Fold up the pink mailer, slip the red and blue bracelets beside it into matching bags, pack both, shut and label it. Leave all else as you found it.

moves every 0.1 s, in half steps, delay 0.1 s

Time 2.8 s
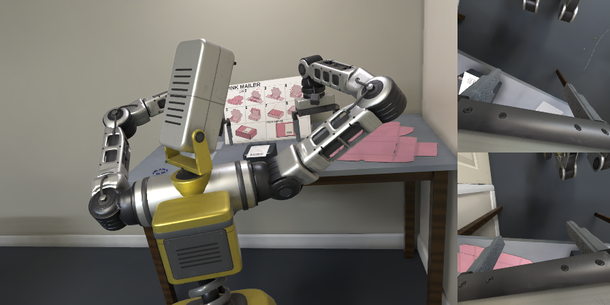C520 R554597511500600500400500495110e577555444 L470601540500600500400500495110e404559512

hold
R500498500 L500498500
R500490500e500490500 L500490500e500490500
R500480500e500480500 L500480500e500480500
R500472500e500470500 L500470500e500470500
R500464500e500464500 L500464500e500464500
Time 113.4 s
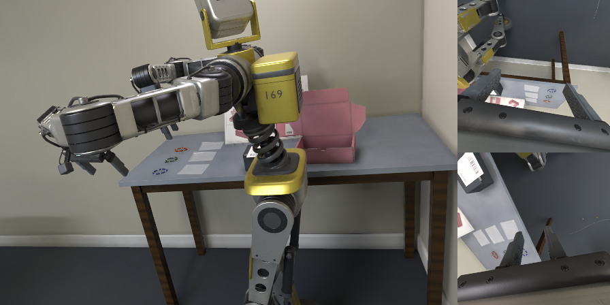C520 R439579528512595529463531413037e443536583 L400585476519586548408499539110e435532394

B504500501
B513500500
B523500499
B532500500
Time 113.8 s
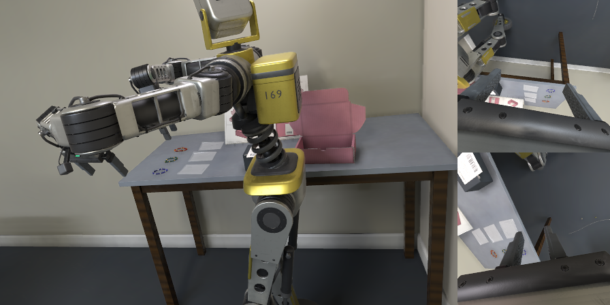C520 R438579527512595529464531412037e440536583 L400585476519586548408499538110e434532394

B541500500
B549500500
B556500500
B561500500
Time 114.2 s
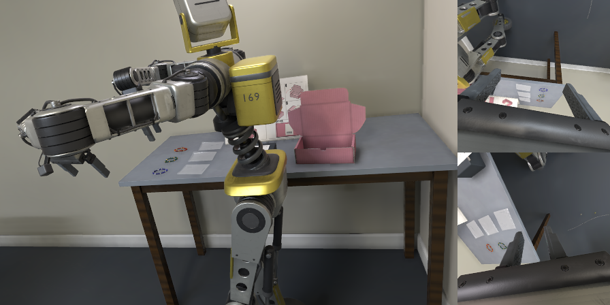C520 R421579532512595529463531412037e424536587 L383585480519586548408499538110e418532399

B565500500
B568500500
B570500500
B571500500
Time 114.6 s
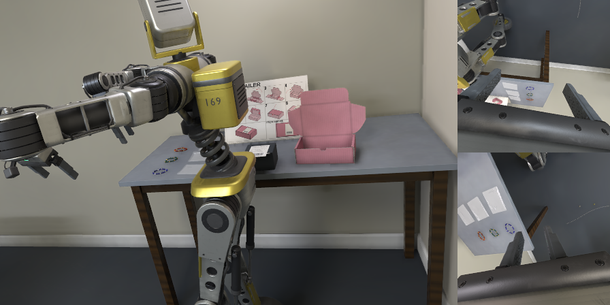C520 R394579539512595529464531412037e398536594 L356585487519586548408499538110e392532406

B570500500
B567500500
B562500500
B557500500
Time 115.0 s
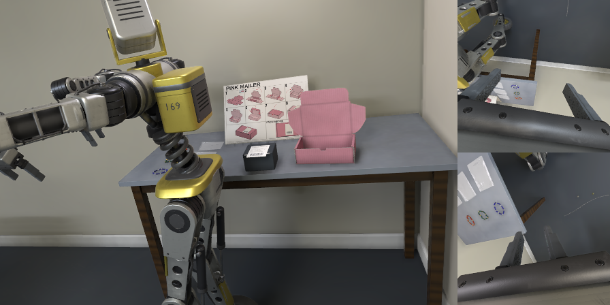C520 R365579546512595529464531412037e369536601 L327585495519586548408499539110e363532413

B550500500
B543500500
B535500500
B526500500
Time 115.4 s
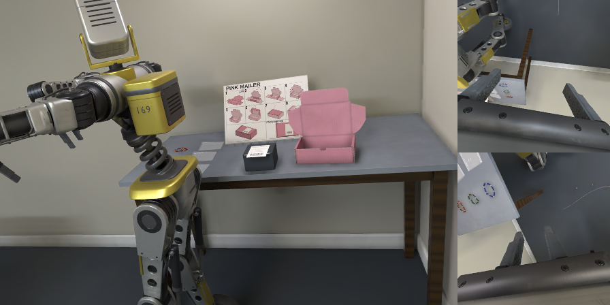C520 R344579552512595529464531412037e348536607 L305585500519586548408499539110e341532419

B516500500
hold
B501500496
B499500489
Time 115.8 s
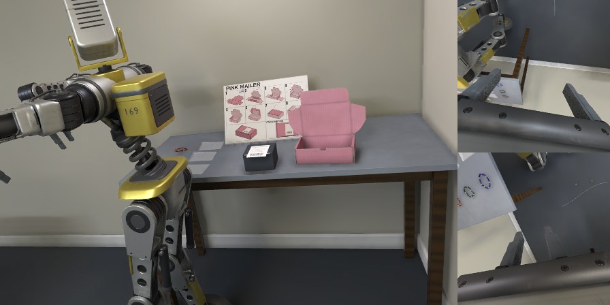C520 R336579554512595529464531412037e340536609 L298585502519586548408499539110e334532421

B500500482
B500500475
B501500467
B501500460
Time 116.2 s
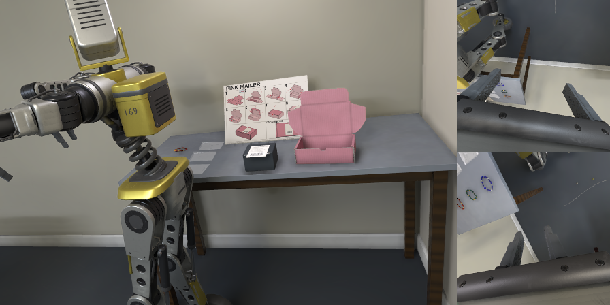C520 R338579557514595528459531414037e344536612 L297585507521586547410499543110e329532424

R501500503 L499500502 B500500453
B500500447
B500500441
B500500436
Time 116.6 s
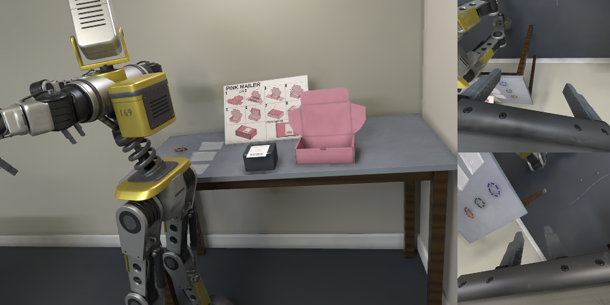C520 R343579567517595526448531420037e356536620 L295585523527586543416499555110e316532436

L499500502 B500500431
B500500427
B500500423
B500500420
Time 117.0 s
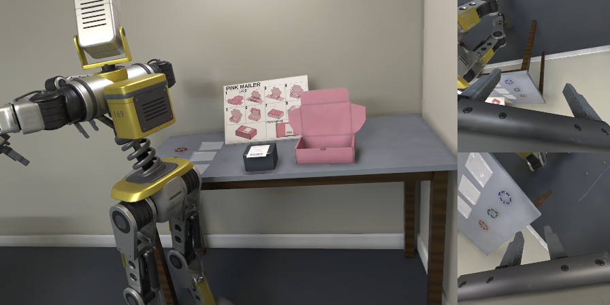C520 R352579579522595522433531432037e376536629 L297585546535586537429499570110e299532457

B500500418
L502500501 B500500416
B500500415
B500500414
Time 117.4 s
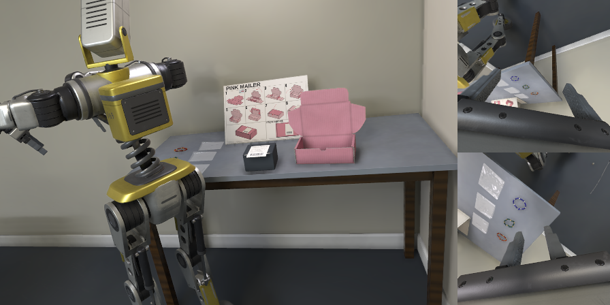C520 R366579591527595516419531450037e402536634 L305585572543586527448499585110e285532485

B500500414
B500500415
B500500417
B500500420
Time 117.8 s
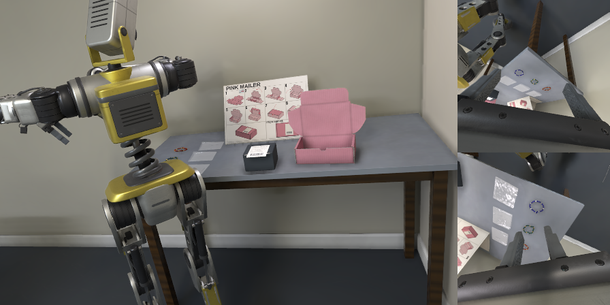C520 R384579600530595509409531472037e429536632 L319585597549586515471499596110e279532518

B500500423
B500500426
B500500430
B500500434
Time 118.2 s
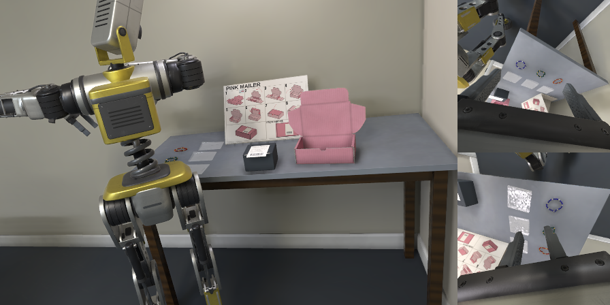C520 R401579604531595502405531494037e452536625 L338585616551586504494499600110e280532548

L498500499 B500500440
B500500446
B500500452
B500500458
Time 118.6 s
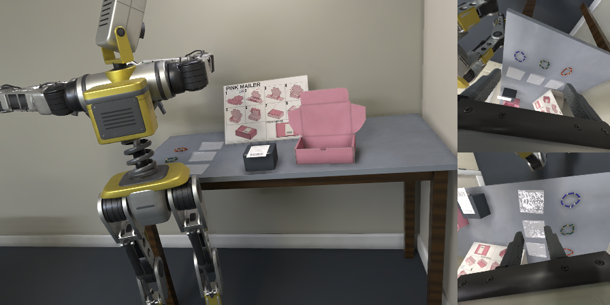C520 R415579604531595496406531511037e469536615 L355585627551586495512499599110e286532571

B500500465
L498500499 B500500473
B500500480
B500500488
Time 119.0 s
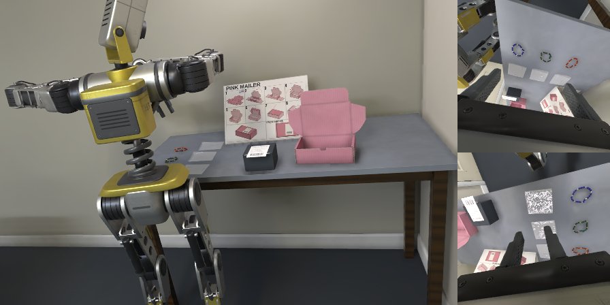C520 R423579603530595493407531522037e478536608 L366585632550586489523499597110e291532584

R497500501 L498500499
hold
hold
hold
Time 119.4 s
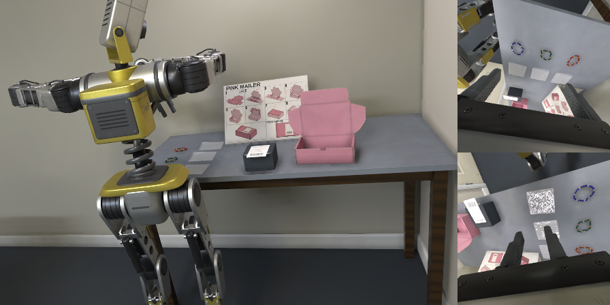C520 R424579603530595492408531523037e480536607 L368585633550586488525499597110e292532586

hold
R500504500 L500504500
R500514500e500514500 L500514500e500514500
R500530500e500530500 L500530500e500530500
R500542500e500542500 L500542500e500542500
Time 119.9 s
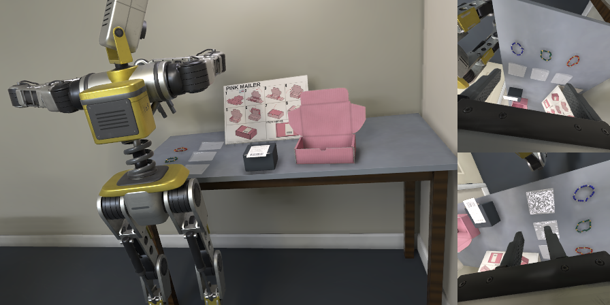C520 R424580603530595492408531523037e480537607 L368586633550586488525499597110e292533586

R500552500e500548500 L500552500e500546500
R500554500e500550500 L500554500e500548500
R500550500e500550500 L500550500e500548500
R500546500e500548500 L500546500e500548500
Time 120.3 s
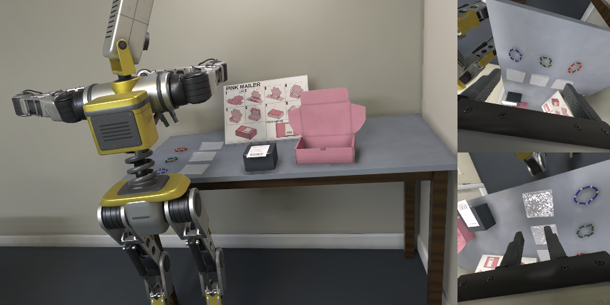C520 R424591603530595492408531523037e480547607 L368597633550586488525499597110e292543586

R500546500e500546500 L500546500e500546500
R500544500e500542500 L500544500e500544500
R500544500e500544500 L500544500e500544500
R500542500e500544500 L500542500e500544500
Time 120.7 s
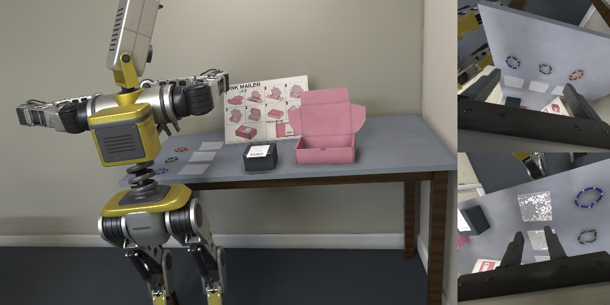C520 R424601603530595492408531523037e480557607 L368607633550586488525499597110e292553586

R500534500e500540500 L500534500e500542500
R500520500e500526500 L500520500e500530500
hold
hold
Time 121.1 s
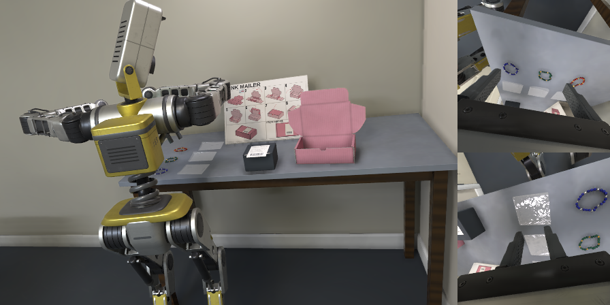C520 R424608603530595492408531523037e480565607 L368614633550586488525499597110e292561586

hold
hold
hold
R494536501500504500500e500490500 L480500497498498499500e501500498
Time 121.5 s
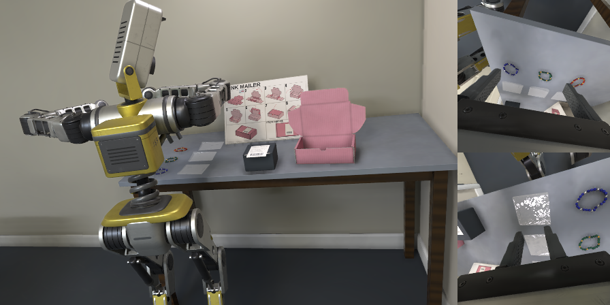C520 R424608603530595492408531523037e480565607 L368614633550586488525499597110e292561586

R491574504500510500500e496480500 L464500497498498496500e486506477
R488590504500514500500e487480502 L469502497498498496500
R490582505500512500500e489504503
R495550504e492512502
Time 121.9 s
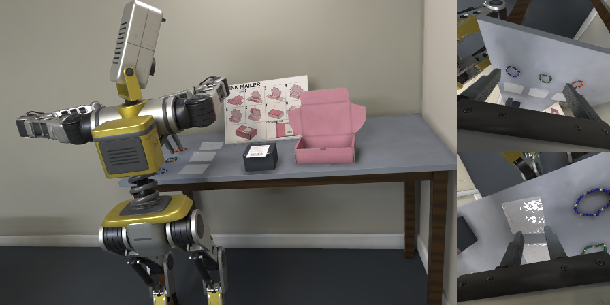C520 R422623603530595490410532530037e478562607 L362614632552585487524500597110e290562583

R497520501
R497502501502502501500
R500498500
hold
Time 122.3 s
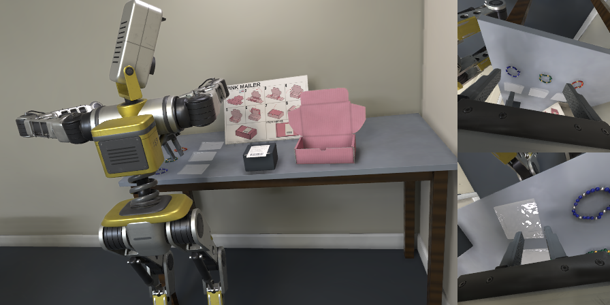C520 R422627604530595490411531532037e477564607 L363614632551585487524500597110e290561583

hold
hold
R521506496501464510514
R541510490504428521500 L507502497499496502460
R552512485504412524500 L539512482490476505460
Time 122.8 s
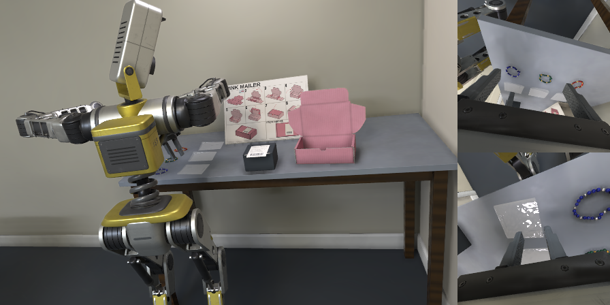C520 R423627604528596492407529524042e480564607 L363614632551585487524500597110e290561583

R551510487504412524500 L572526467479454511460
R549510486504412524500 L588534460474444515460
R548510483504412524500e605502440 L592534458474442515466
R547510482504412524500e608500428 L592534458473440514500e545486556
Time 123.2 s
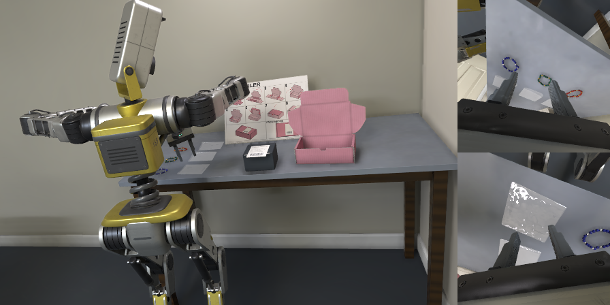C520 R434629601509599508408512463051e501565599 L375618627548587490496513599041e293561587

R547508482505412522500 L590534457473440514500
R548508480505412522500 L587530458473442514500
R543510480505418522500 L586532456473442514500
R529512487503446514500 L587532458474442515500
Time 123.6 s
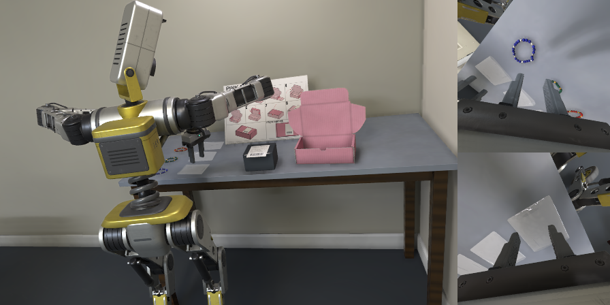C520 R444631597486598510448501415051e523566581 L394626618542590493455528585036e305558600

R512514496501478506500 L589534459474442515500
R503514499 L589534459473440514500
R500514500 L587534458473440514500e607508547
R500514500 L570538466480454509500e591514532
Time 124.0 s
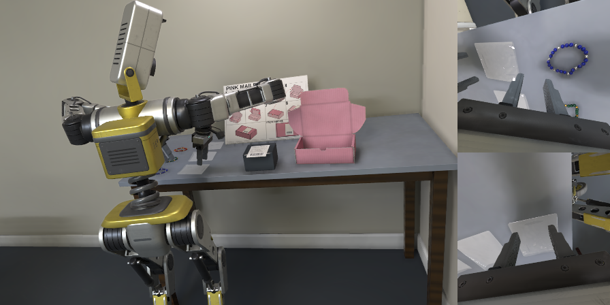C520 R448634595477597507470500405051e529568572 L413633609535593491422534552036e325558614

R500516500 L547542477487472506500
R500516500 L529530487
R500514500 L520512494
R500514500 L520502494
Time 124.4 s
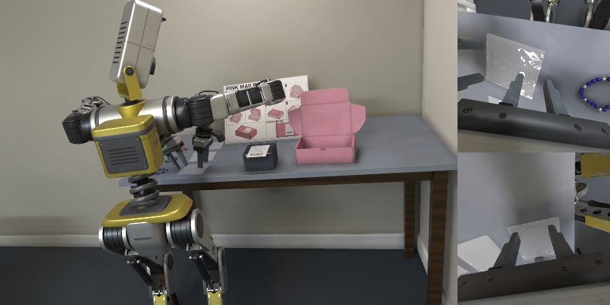C520 R448637595477597507470500405051e529569573 L424640603532594489411534529036e341562619

R500514500 L519502495499498497500
R500516500 L514498497495498485500
R500518500 L506492499490500470500
R500512500 L500488500487502459500
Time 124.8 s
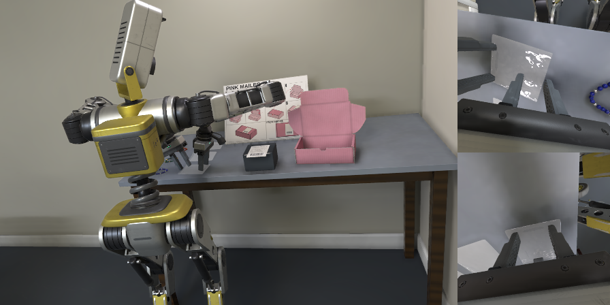C520 R448640595477597507470500405051e529570573 L428640602533594489411535528036e342563619

L500486500484500453500
R500502500 L498486499484500450500
L497488501484500450500
L499490502486500454500
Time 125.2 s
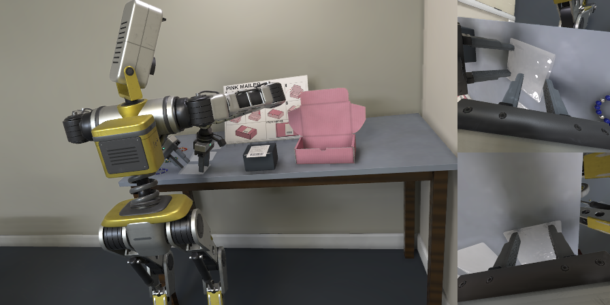C520 R448642595477597507470500405051e529571573 L428637602563575479428566522036e325573614

L502492501489500460500
L506492499494500475500
L509496496497500489500
L514496497
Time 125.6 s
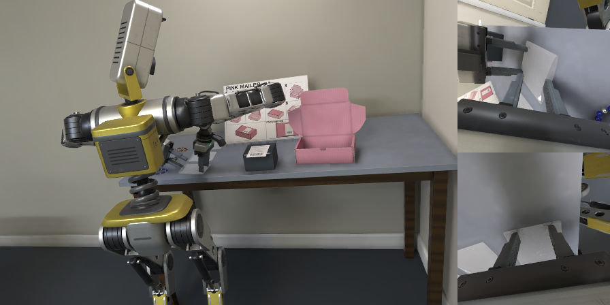C520 R448642595477597507470500405051e528571573 L428635602581553475449585516036e315587605

L512498496499500497464
hold
L501500498500500500500
hold
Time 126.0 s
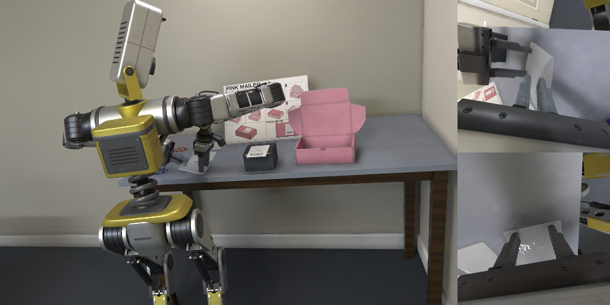C520 R448642595477597507470500405051e528571573 L431635601582551474451586515002e317588605

L500500500
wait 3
R499492502500500500540 L500496500
R493482503501500503540 L499492502e500488504
R465482511506500518540 L499490502
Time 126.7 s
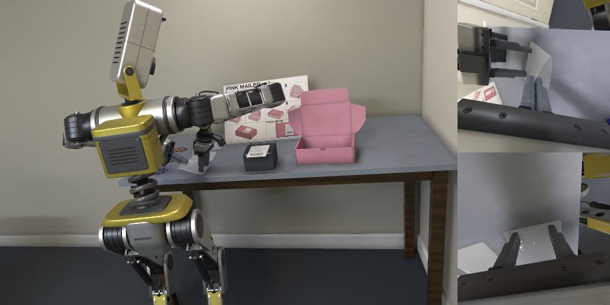C520 R448641595477597507470500405051e528571573 L431635601582551474451586516002e317587606

R438490521511500532530e495510504 L497490501
R420502526508500526500 L498494499
R418506527
R440504517
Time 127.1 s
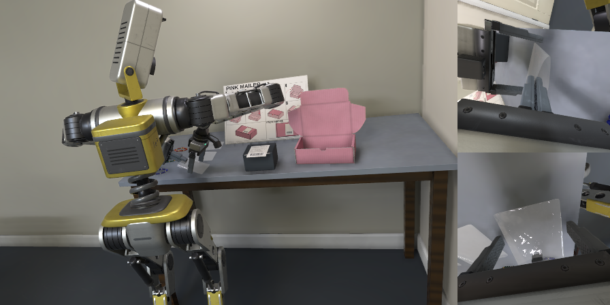C520 R437639599462592512470500405110e526573576 L430633602582552474451586516002e316585606

R473500509502500501490
R493500503
hold
hold
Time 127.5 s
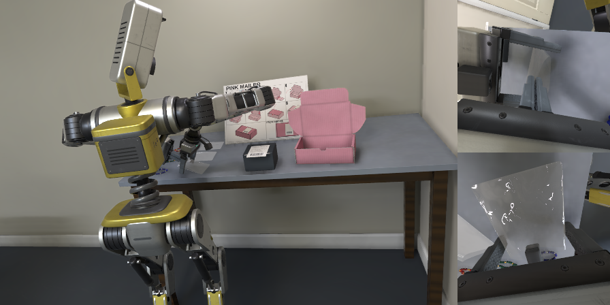C520 R429640601461591512470500405100e520575584 L430633601582552474451586516002e316585606

R500500500500500500493
hold
hold
hold
R500500500500500500490
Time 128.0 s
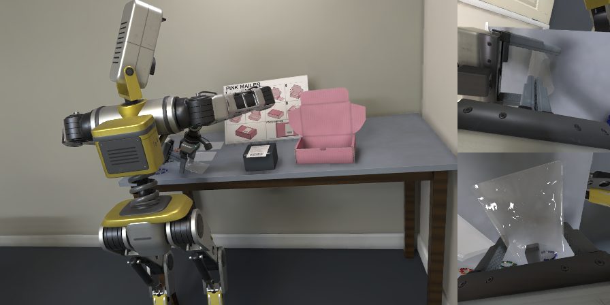C520 R428640601461591512470500405093e520575584 L430633602582551474451586516002e316585606

R500500500500500500490
R500500500500500500503
hold
R500500500500500500492
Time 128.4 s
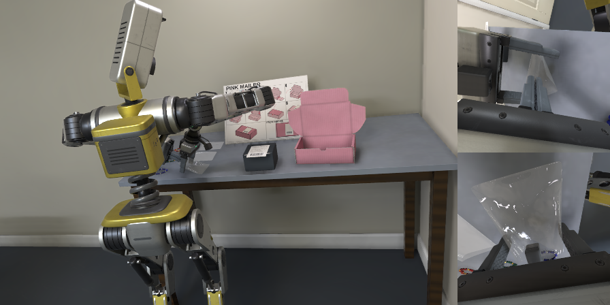C520 R428640601461591512470500405086e520575584 L430633602582551474451586516002e316585606

hold
hold
hold
R498500499500500500495
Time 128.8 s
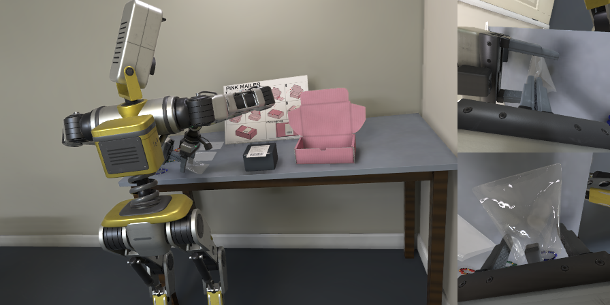C520 R428640601461591512470500405078e520575584 L430633602582551474451586516002e316585606

hold
hold
hold
R500500500500500500537
hold
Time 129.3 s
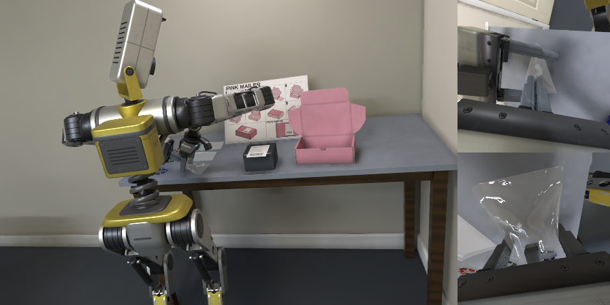C520 R428640601461591512470500405073e520575584 L430633602582551474451586516002e316585606

R499500502
hold
R500496500 L500502500
R506474499 L499514502501500503500
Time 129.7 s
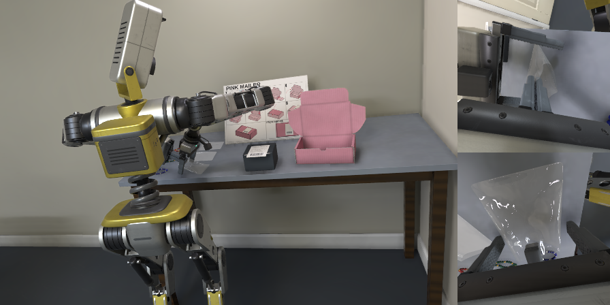C520 R428640601461591512470500405110e519575584 L430633602582551474451586516002e316585606

R509450496498502499500 L499524502503500507514
R507448500499514494500 L498524499501500506500
R503462502496528491460 L494514501501500503500
R497476505492542486460e466480536 L473504509
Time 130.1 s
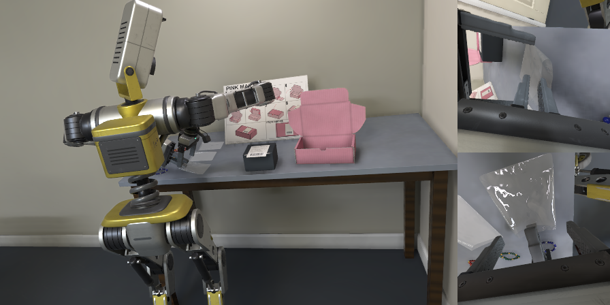C520 R430632601463592513466500406110e521570584 L430636602580554475448584517016e317586607

R493484507490554482460e448480550 L448494520504504500540
R489492507489562479460e437482557 L427484528519516500540
R490496505490566478468 L410482536534532502540
R489496507490568478500 L399476546546542505540
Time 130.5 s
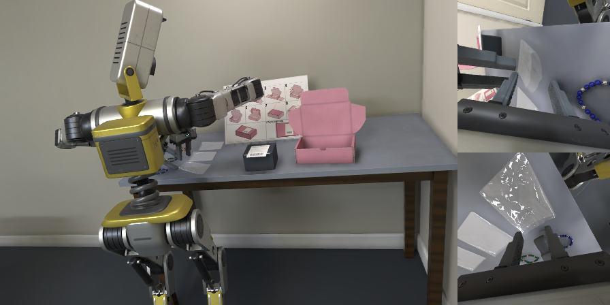C520 R428628602484597518430501429036e511567593 L420633605579555473451583528067e310585602

R488498509489570477500 L386482555554546508530
R487500506488570478500 L391474555556550504500e460460470
R489500503490568478500 L399466550556552504500e466456475
R490498501490568478500 L403462546556552504500
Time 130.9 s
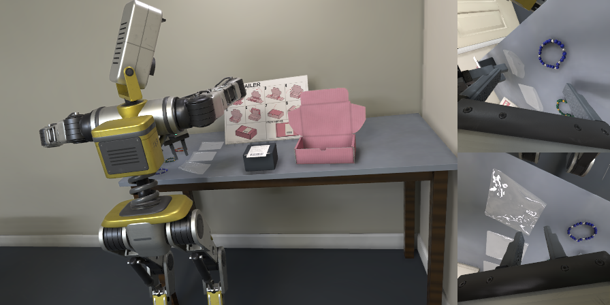C520 R426627603508599512405511471036e494565602 L398628615568567471467564570110e300579595

R486498501490568478500 L402464548556550504500
R484498499489568479500 L404464549556550501500
R487498499489564479500e453498511 L405462547556550501500
R491498499494540487500e469498504 L406462550555550503500
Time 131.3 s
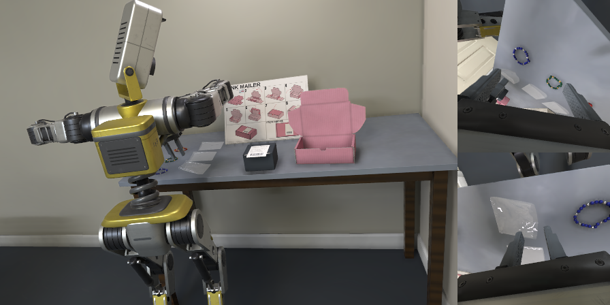C520 R423627603527596495405527518036e481566607 L377620625557579478497528596110e294573588

L412464547550548503500
R500502500500502500500 L445478527531530503500
L480492509
L500500500502502501500
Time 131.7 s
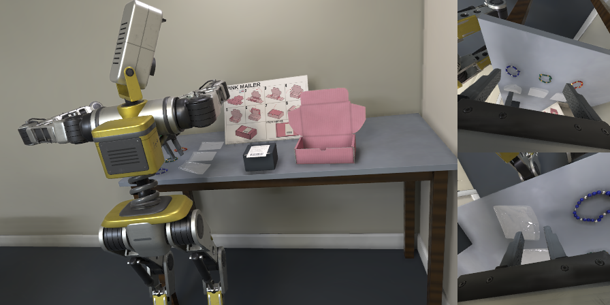C520 R422627603530595490410531529036e477566607 L363614632551585487523501597110e290569582

hold
R503502502500500500500
R514510516499510497500
R524522529497520493500
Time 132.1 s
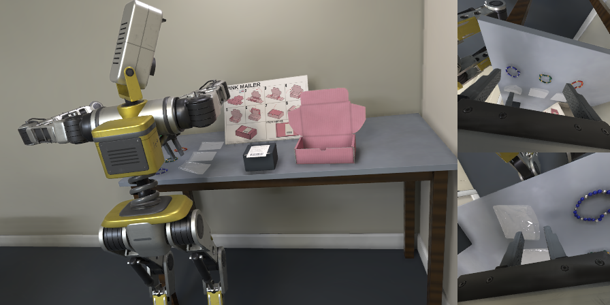C520 R423627604530595490410531530036e478566607 L363614632551585488524500597110e290569582

R523532524499516494500
R515534509
R513524498500502500500 L500500500
R512510496
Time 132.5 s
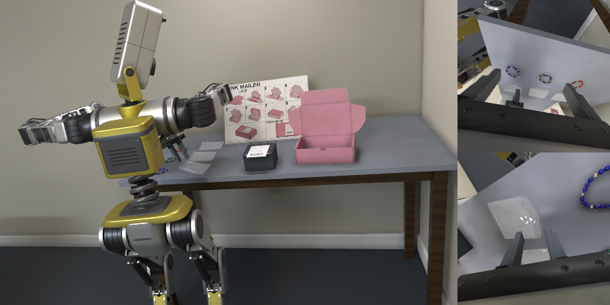C520 R427633607532594486414535537036e480569607 L363614632551585488524500597110e290569582

R513500494
R514498492
R517500492
R515500491
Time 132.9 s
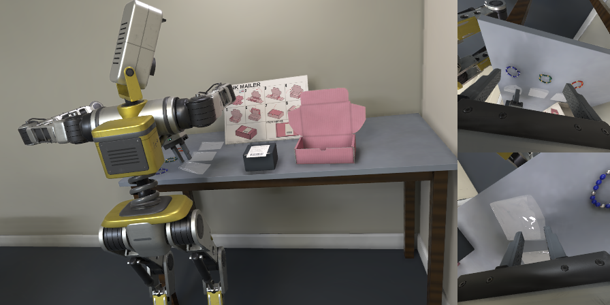C520 R430634606531594486414534538036e483570606 L363614632551585488524500597110e290569582

R515496491499500497500
R512492491497500493500e500490500
R510500492492500483500e471474508
R509508494485500467500e436468517
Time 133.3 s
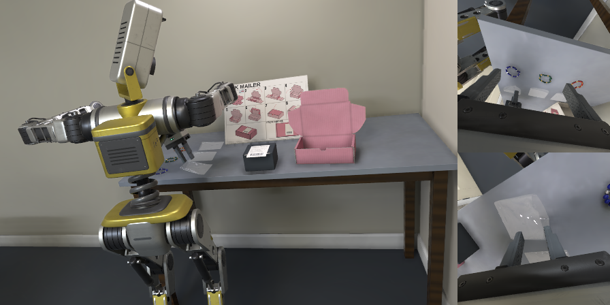C520 R433633604535593485415538537036e485569606 L363614632551585488524500597110e290569582

R506500494481500455500e409464514
R505486496478498451500e393466509
R502482497480500452500e396476501
R501484498481500458464e413494496
